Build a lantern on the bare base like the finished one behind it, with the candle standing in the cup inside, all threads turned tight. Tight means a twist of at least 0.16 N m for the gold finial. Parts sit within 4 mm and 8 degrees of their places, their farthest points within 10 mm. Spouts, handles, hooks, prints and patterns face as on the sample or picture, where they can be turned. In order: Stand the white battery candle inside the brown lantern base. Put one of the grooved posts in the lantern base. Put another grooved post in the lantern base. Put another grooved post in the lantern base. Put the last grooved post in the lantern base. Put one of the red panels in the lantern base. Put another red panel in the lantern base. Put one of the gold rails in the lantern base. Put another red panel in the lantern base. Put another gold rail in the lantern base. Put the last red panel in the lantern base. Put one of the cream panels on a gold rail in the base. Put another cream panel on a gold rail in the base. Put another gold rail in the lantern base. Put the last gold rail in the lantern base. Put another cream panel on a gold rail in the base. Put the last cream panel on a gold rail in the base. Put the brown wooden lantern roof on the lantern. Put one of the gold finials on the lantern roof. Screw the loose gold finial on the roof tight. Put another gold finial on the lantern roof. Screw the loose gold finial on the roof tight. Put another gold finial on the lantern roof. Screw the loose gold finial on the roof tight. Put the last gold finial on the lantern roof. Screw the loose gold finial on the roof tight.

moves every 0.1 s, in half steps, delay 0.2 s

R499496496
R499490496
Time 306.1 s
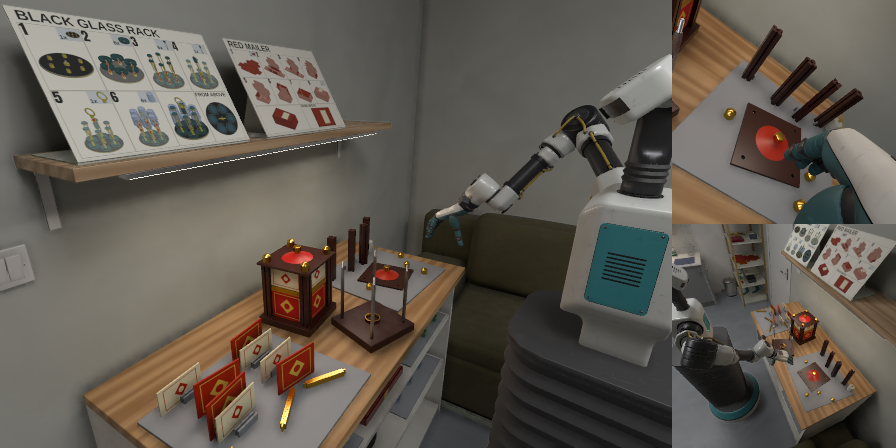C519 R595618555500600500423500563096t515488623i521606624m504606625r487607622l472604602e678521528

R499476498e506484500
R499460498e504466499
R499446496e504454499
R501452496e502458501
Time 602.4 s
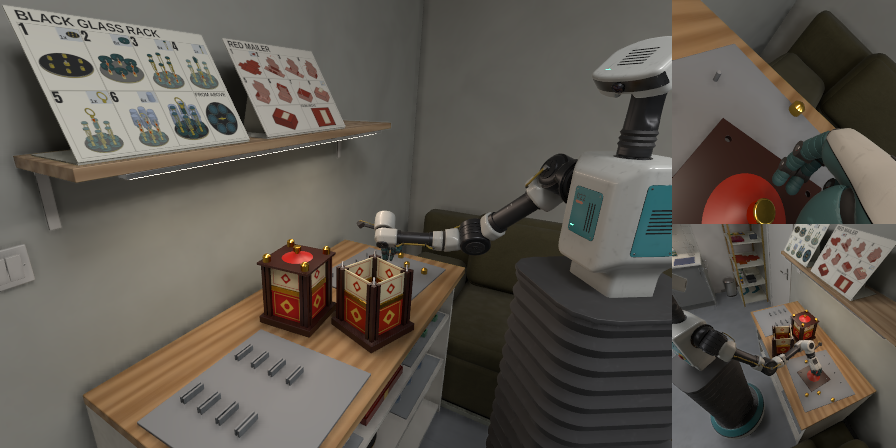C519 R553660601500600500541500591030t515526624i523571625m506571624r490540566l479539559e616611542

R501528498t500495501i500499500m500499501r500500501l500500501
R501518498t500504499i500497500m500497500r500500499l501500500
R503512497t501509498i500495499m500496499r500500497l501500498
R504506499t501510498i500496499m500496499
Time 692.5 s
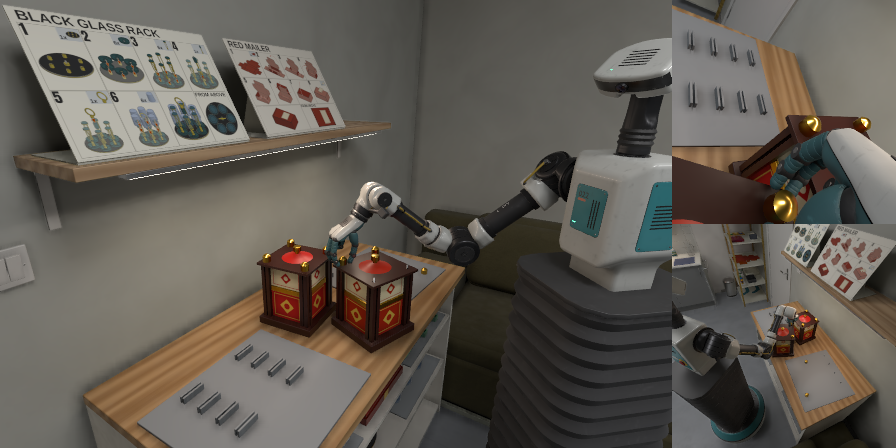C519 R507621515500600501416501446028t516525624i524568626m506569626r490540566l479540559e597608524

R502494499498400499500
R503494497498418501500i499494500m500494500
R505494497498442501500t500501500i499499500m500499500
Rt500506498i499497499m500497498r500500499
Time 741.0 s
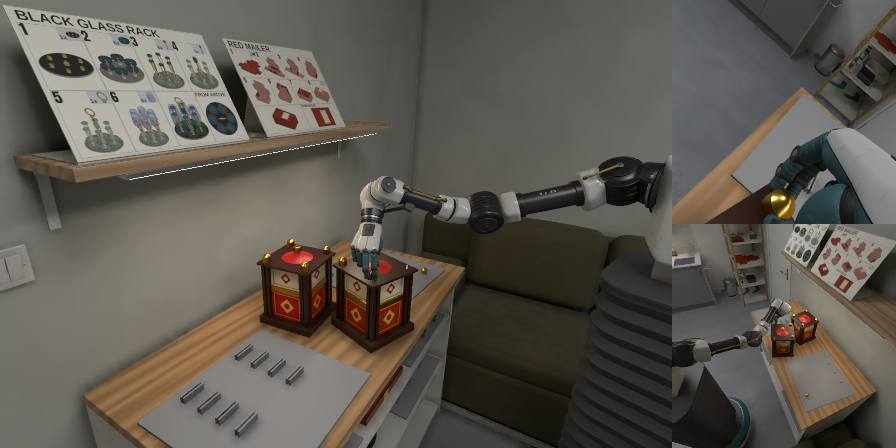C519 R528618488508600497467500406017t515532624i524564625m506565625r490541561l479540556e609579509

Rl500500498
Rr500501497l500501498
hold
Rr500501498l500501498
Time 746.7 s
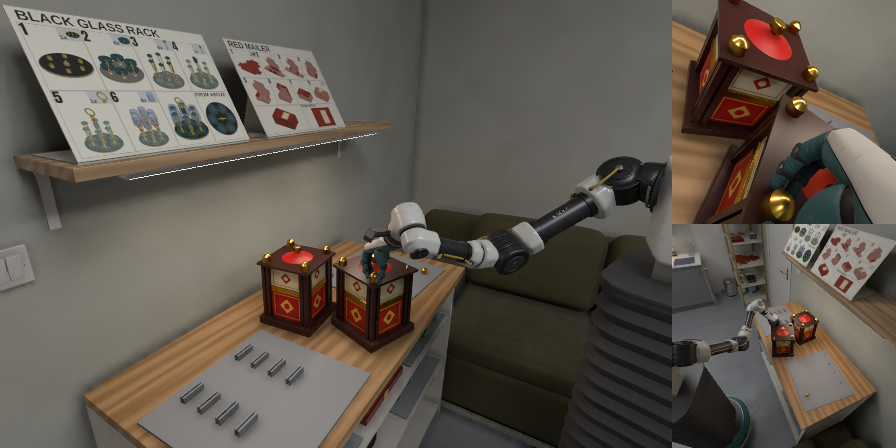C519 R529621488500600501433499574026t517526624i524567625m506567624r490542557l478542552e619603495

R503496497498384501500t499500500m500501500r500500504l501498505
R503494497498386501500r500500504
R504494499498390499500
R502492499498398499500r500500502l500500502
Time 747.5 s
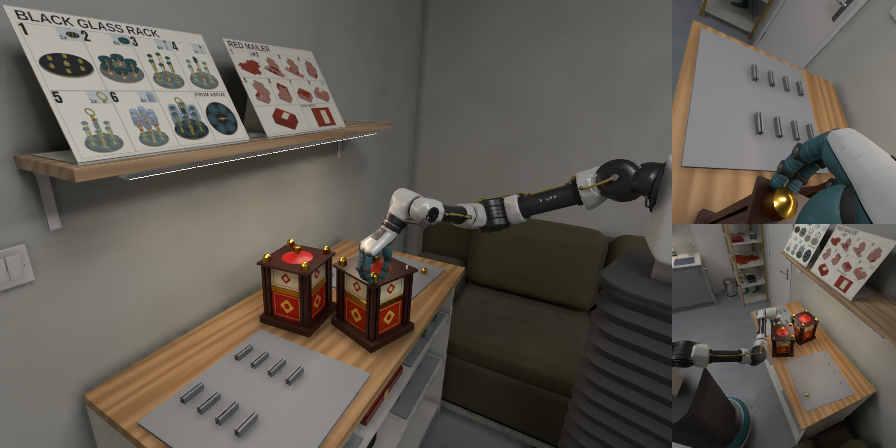C519 R529621488500600500420500440028t515525624i524569625m506569625r490541566l478539560e622586529

R503496497498436501500t500504500i500499500m500501500
R503496497500460500500t500502499i500497499m500498499
R504496499502492499500t500506498i499495499m500496499r500500498l501500498
R504496501502520499500t501511496i499493498m500494498r500500497
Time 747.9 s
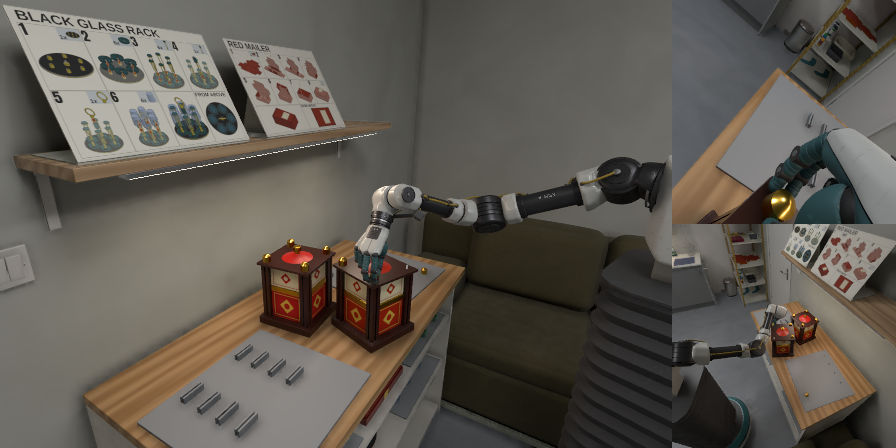C519 R529620488500600499457499410022t515529625i524565626m506569625r490540566l478539560e615585519

R504496501501552502500t501511497i499495498m500496499r500500497l501501497
R504496501501574502500r500500497
R504496499501584502500i499494499r500500497l501500497
R502496499500586500500r500500497l500500498
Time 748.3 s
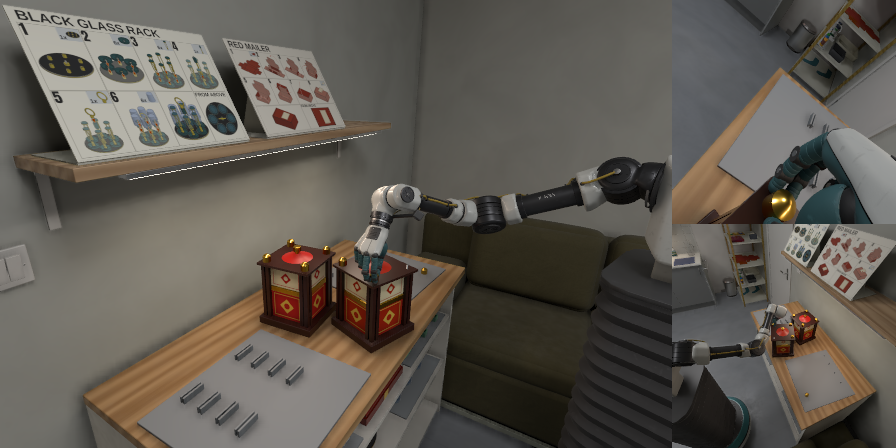C519 R529620488500600500440500420019t515530624i524564625m506565624r490540563l479540557e620586527

R501496498498590501500i499493498m500497499r500500497l500500498
R501496498500598500500r500501497l500500498
R502496499500606500500
R502496499500614500500r500501498l500501498
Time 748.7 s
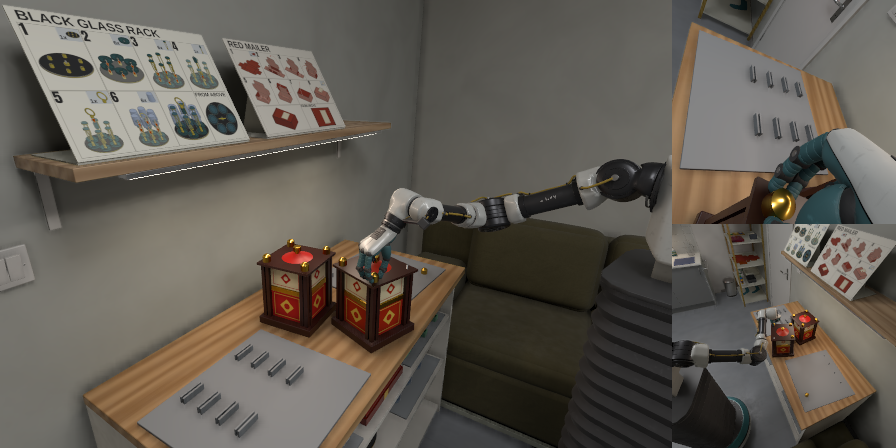C519 R529620488500600500406500467019t515531624i524564625m506565624r490540559l479540554e624592527

R502496501502616501500
R502496501502618501500t502510497r499501498
R502496501502616499500t502512497i498492498m500497499l500501499
R502496501502614499500t502509498i498494499m500498500r500501499
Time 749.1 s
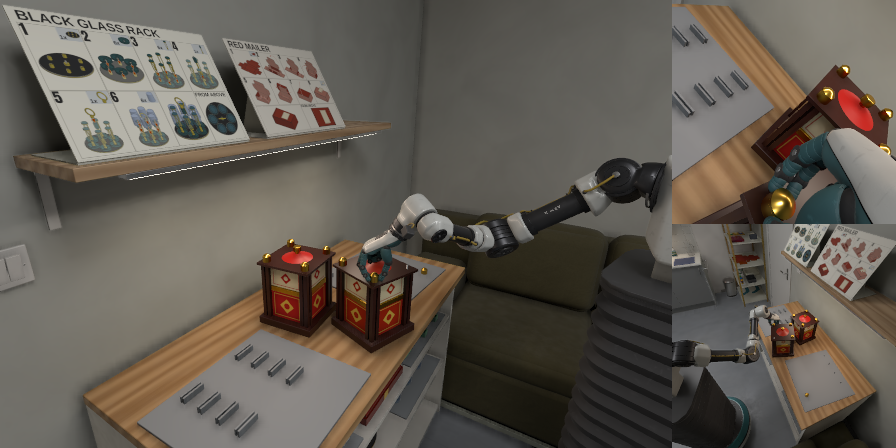C519 R529620488500600499409500542018t515531624i524564625m506565624r490541557l478541552e621603502

R503496503504608499500t501508498r500501499l500501499
R505496503504596499500m500499500
R505496503502584499500t501508498i499495498
R505496503502566499500t500503499i500498499
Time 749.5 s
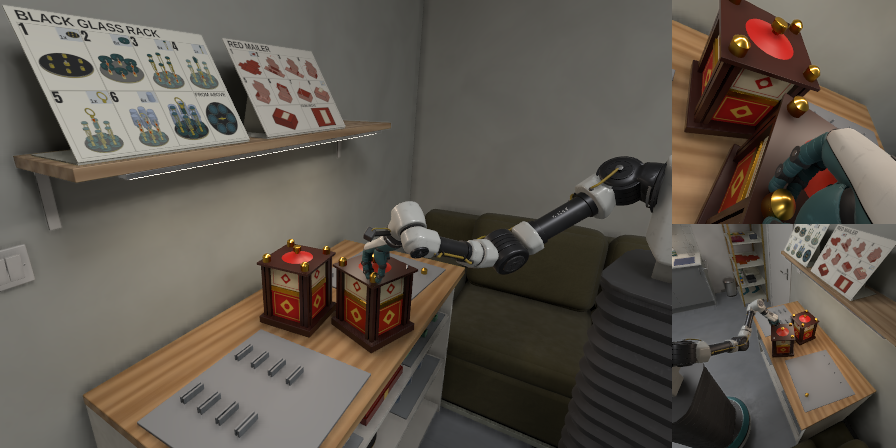C519 R529620488500600500464500593019t515530624i524564626m506564624r490542556l478542551e613594479

R507496502502546499500t500499500i500501500m500501500
R507496502501524502500t500498500i500503500m500503500
R507496502501510502500t501497500i500504500m500504500
Rm500501500
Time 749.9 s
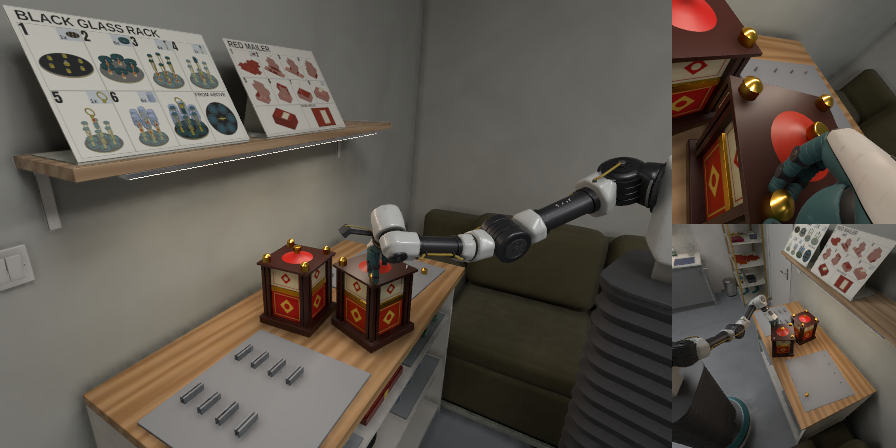C519 R529620488501600501504499600021t515528624i524564625m506565624r490543555l478542551e608582471

hold
hold
R504496499500488500500
R504496499500472500500
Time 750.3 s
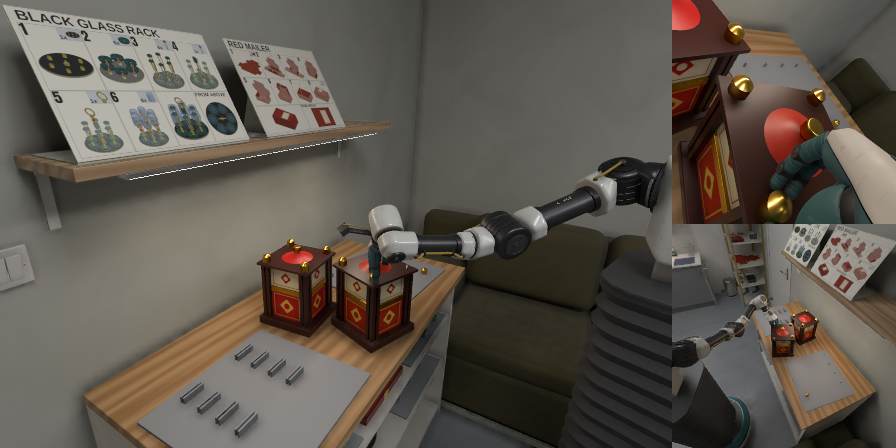C519 R529620488500600501506499600027t516525624i524568625m506567624r490543555l478542551e608582471

R504496501500452500500i500501500m500501500r500499504l501498503
R502496501498434501500m500502501l500499503
R502496501500416500500t499499500r500498507l501498505
R504496501500400500500r500499504l500499503
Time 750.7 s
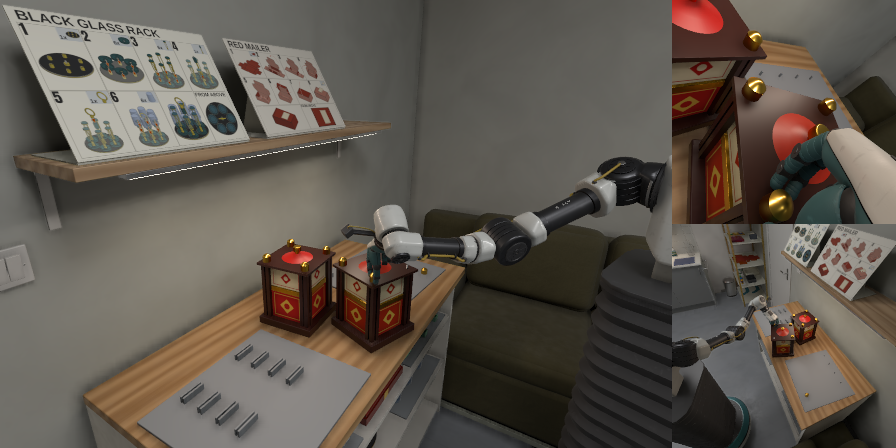C519 R529620488500600501483499599027t516525624i524568625m506567624r490542558l478541552e612593478

R504496499500390500500
R504494499500386500500r500500502l500500502
R504494499498384501500r500500502
R504494499498384501500r500500502
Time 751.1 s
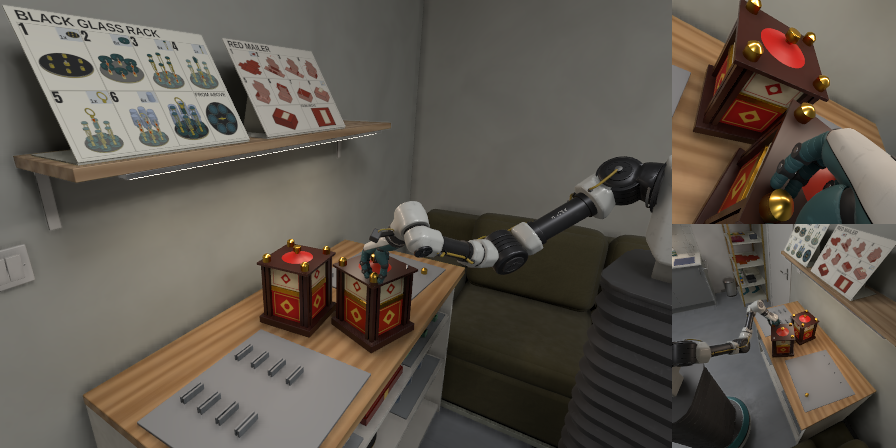C519 R529621488500600501425499566029t515525624i524569625m506568625r490540562l478540556e620603498

R504494499498386501500r500500502l501500502
R503494497498388499500r500500502
R501494498498394499500
R499494498496404501500
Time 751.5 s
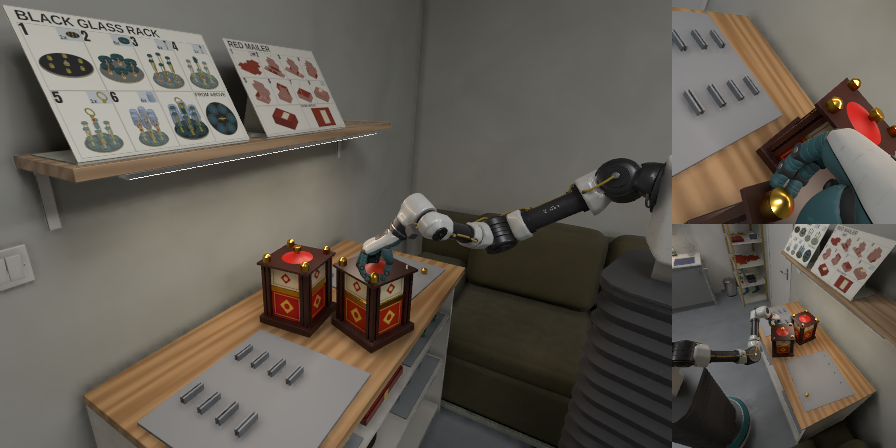C519 R529621488500600501400500493029t515525624i524569625m506568625r490540565l479539559e624594525

R500494500496412501500t500503500i500497500
R499494502498416501500t500504500i500495500
R499494502498416501500t500504500i500495500
R501496498498428501500t500504500i500497500
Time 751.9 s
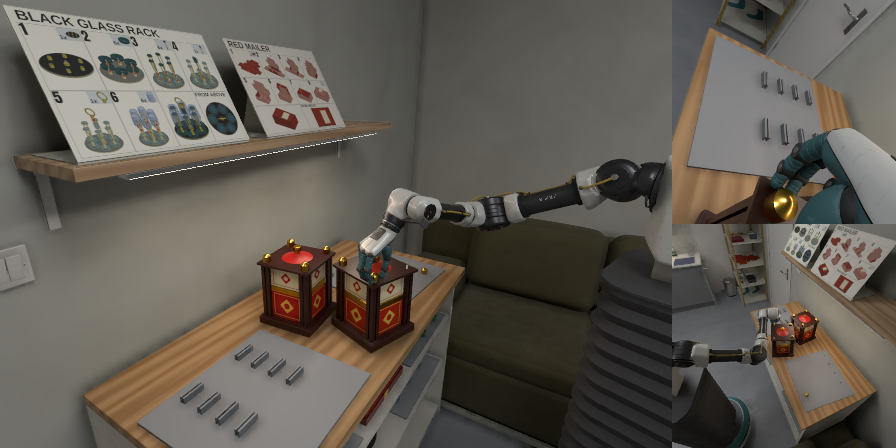C519 R529620488500600500425500434027t515526624i524567625m506569625r490540566l479539559e621586528

R503496497500448500500t500504500i499500500
R506496498500480500500t500501500
R504496501500508500500t500503499i499497499m500498499r500500499
R505496503502540499500t501509497i500493498m500495498r500500497l500500498
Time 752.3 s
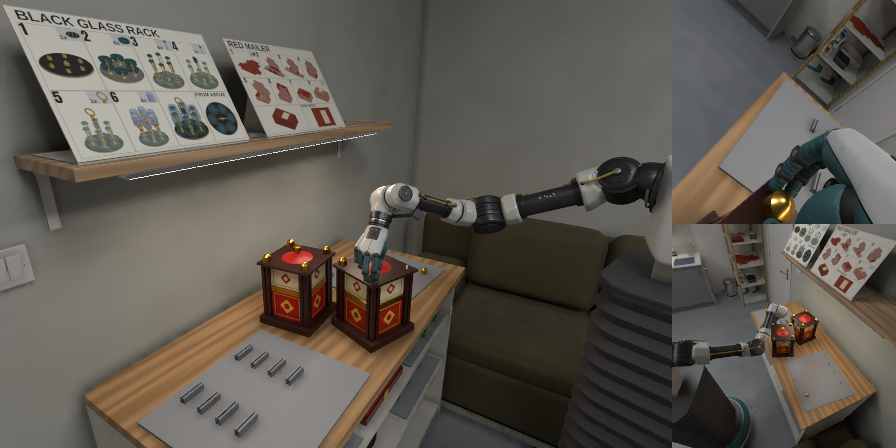C519 R529620488500600499460499408022t515529624i524565626m506569625r490540566l479539559e615584519

R504496501502566499500t501513496i500492498m500494498
R504496499501582502500t501505499i499495499m500498500r500500497l501500497
R503496497499586502500t502506499i499494499m500498500r500500497
R503496497501586502500r500500497l501501498
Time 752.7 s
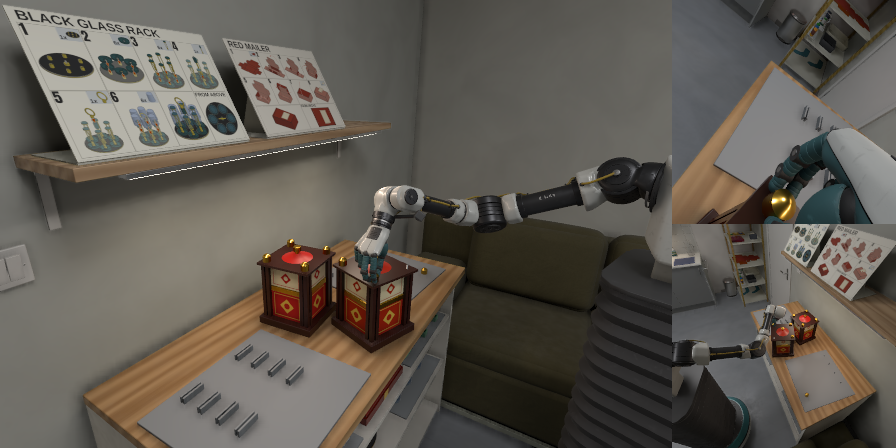C519 R529620488501600500434500425018t514532623i524564625m506566624r490540563l479539558e621586528

R502496499500594500500t502507498r500500497l500500498
R502498499500604500500i498494498m500497499r500500497l500500498
R502496499500612500500l500500498
R502496499500616500500i498493498r500501497l500501498
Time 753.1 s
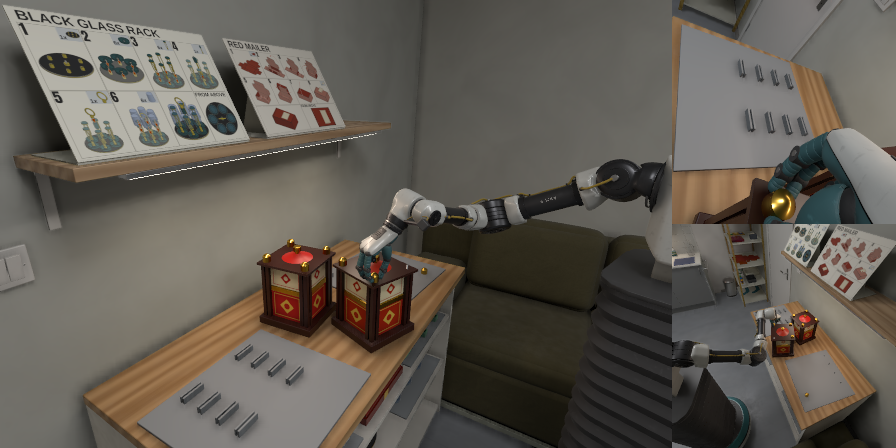C519 R529620488500600500403500477018t515531624i525564626m506566625r490540560l479540555e624594525

R502496501502616499500t501509498l500501498
R502496501502616499500t501511497i499492498m500497499
R502496501504614499500t501510497m500498499r499501499l500501499
R505496503504612501500t501507498i499494498m500499500l500501499
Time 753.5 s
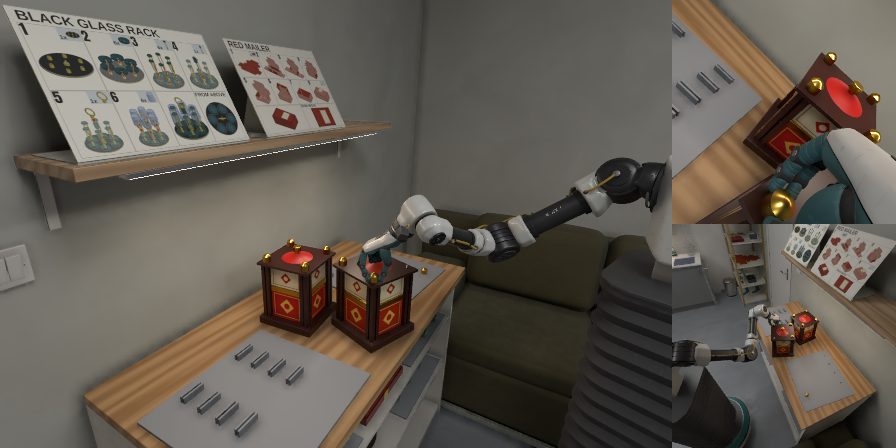C519 R529620488500600499415501553018t515531624i524564625m506565624r490541557l479541552e620603498

R505496503504602501500r500502499
R505496503502590499500
R505496503502572499500t501504499i499497499
R507496502502552499500t500501500i500500501m500500499r500499500
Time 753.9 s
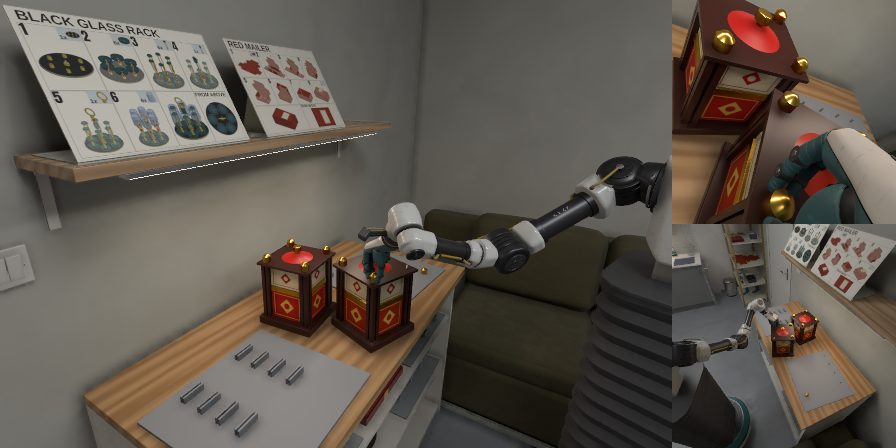C519 R529620488500600500472500596018t515530624i524563625m506565624r490543556l478542551e612592477

R507496502500528500500t500499500i500502500m500502500
R507496502500498500500t500497500i500504500m500504500
R505496503500470500500m500502501
R504496501500444500500i500502500
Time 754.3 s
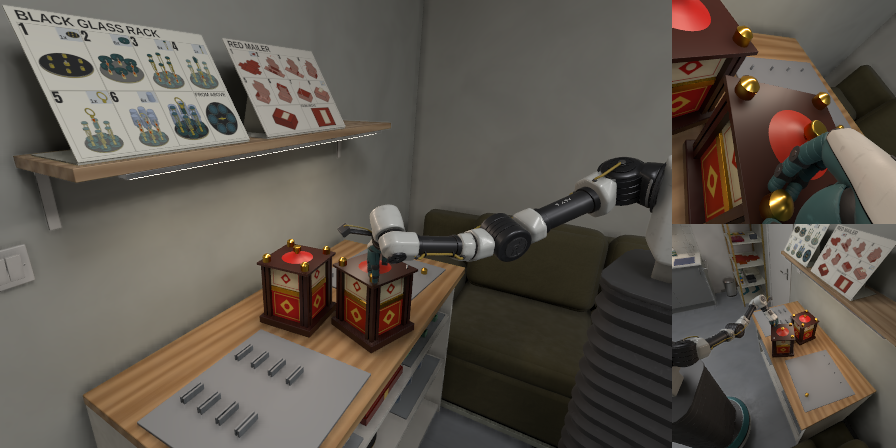C519 R529620488500600500503500600022t515528624i525565626m506566624r490542556l478542551e608584472

R502496499498426501500m500499500
R502498499498408501500
R502496501501396502500t500499500i500501500m500501500r500499502l500499501
R504496501501390502500m500501500
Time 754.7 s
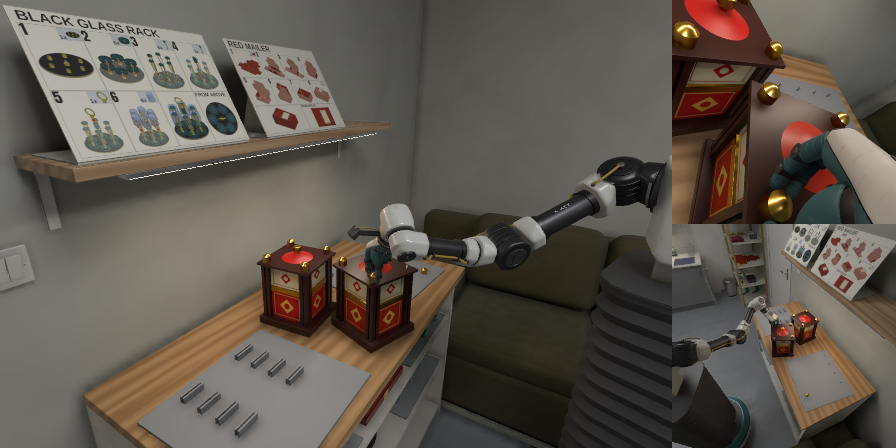C519 R529620488500600500464500593025t515526624i525568625m506567625r490542556l478542551e615598483

R504494499500386500500l500499501
R504494499498384501500m500501500r500499502l501499505
R503494497498384501500t500499500i499500500r499500505l501499505
R503496497498386501500r500499505l500499503
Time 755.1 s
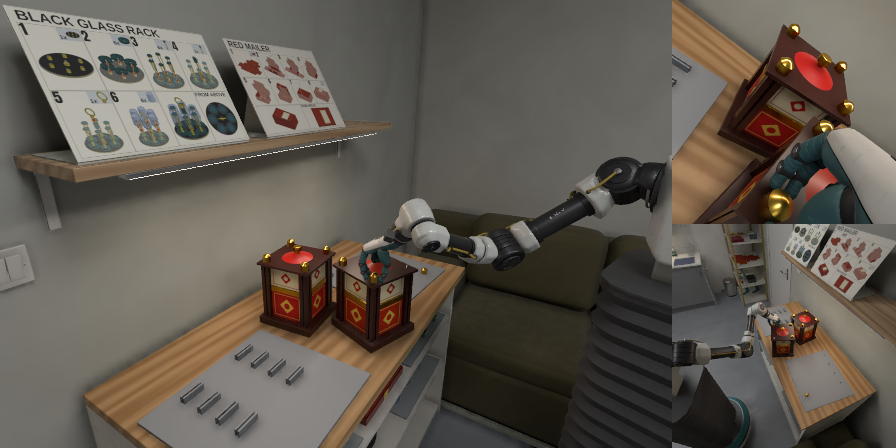C519 R529620488500600501410499543027t515526624i525569625m506568625r490541558l478541552e622602509

R503494497498388499500l500500502
R502494499498398499500r500500502l500500502
R500492500496408501500r500500502
R498494501496414501500t500504500i500495500m500496500r500500503l501499502
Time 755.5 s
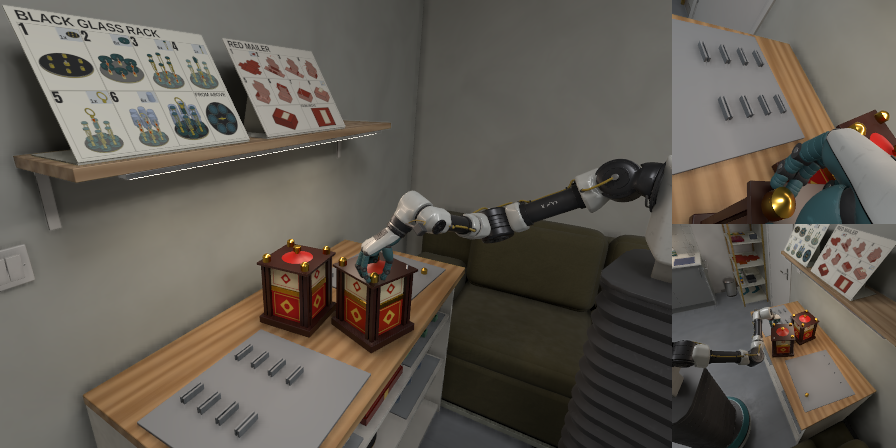C519 R529621488500600501406501467028t515525624i524569625m506569625r490540563l478540557e624589529

R498494501498414501500
R500496500498418501500i500495500m500496501
R503498497500436500500t500503500i500500499m500501500
R506496498500458500500t500503500m500502500
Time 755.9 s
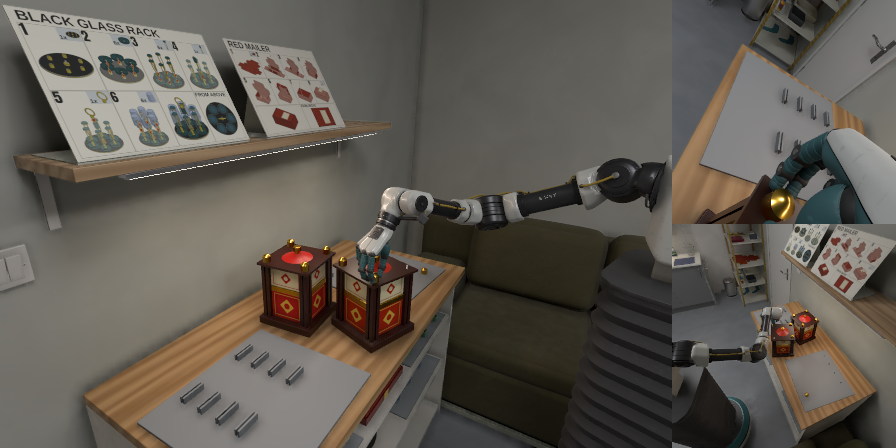C519 R529620488500600500440500420022t515528624i524566626m506566625r490540566l479539559e618585523

R506496498500480500500t500501500i500497500m500498500
Rt500506498i499494499m500495499r500501498l500501499
Rt501511497i499492499m500492498r500500497l500500497
Rr500500497l501500497
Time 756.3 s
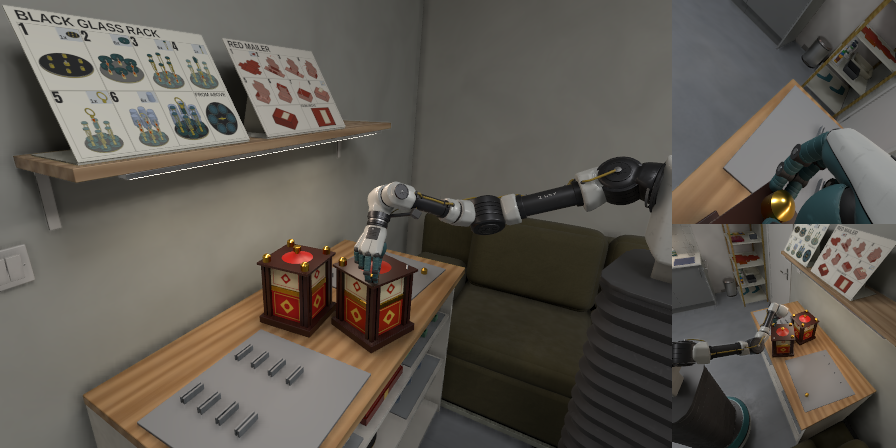C519 R529620488500600499463499407020t515529624i524564625m506565625r490540566l479539559e614584517

Rt501511497r500500497l501500497
Ri499494498r500500497
R504496501t500512497r500500497l500500498
Rm499494498r500500497l500500498
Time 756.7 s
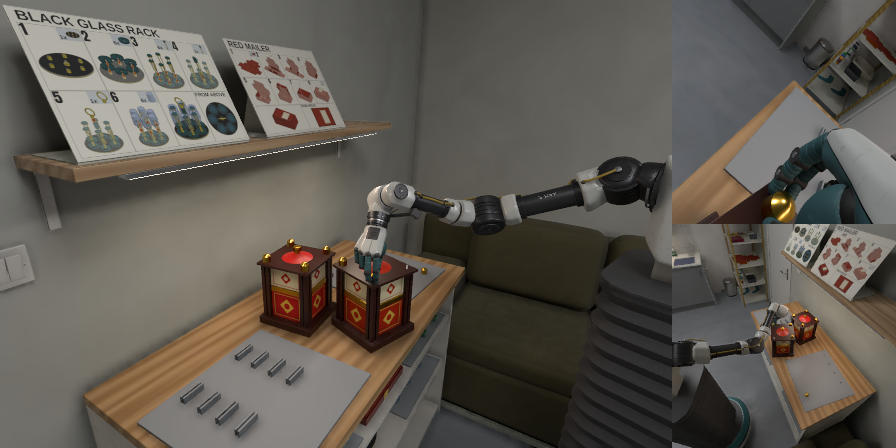C519 R529620488500600499463499407018t516530624i524562625m507564625r490540562l479539556e614584517

Rl500500498
R502496501t501512496r500501497l500501498
Rt501513496
Ri499493498l500501499
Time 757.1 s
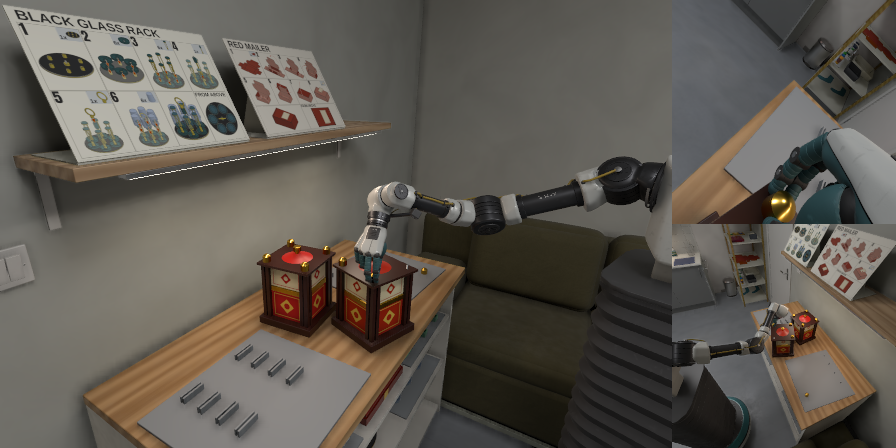C519 R529620488500600499463499407017t515530624i524562625m506564625r491540559l479539553e614584517

Rm500493497r499501499l500501499
R502496501500506500500
R502496501500518500500
R503496503502542501500r500502499l500501499
R503496503502566501500
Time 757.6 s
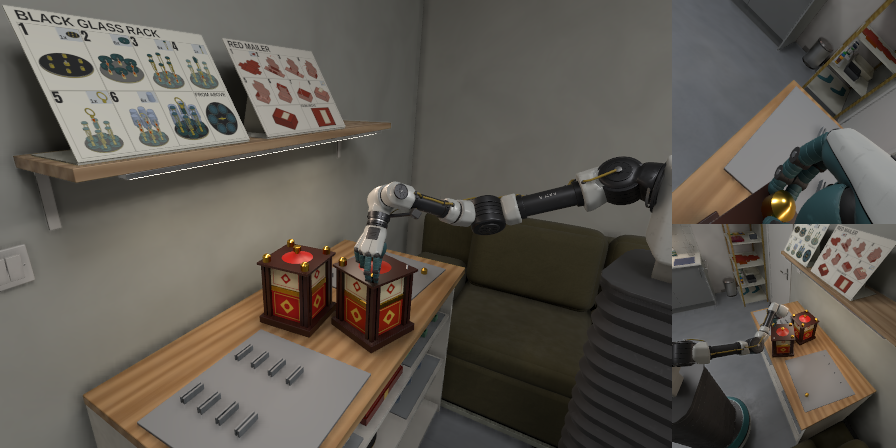C519 R529620488500600499460499408017t516530624i524562625m506564625r490541557l478541552e615585519

R502496501500580500500
R502496501500586500500
R502496501501588502500
R502496501501594502500
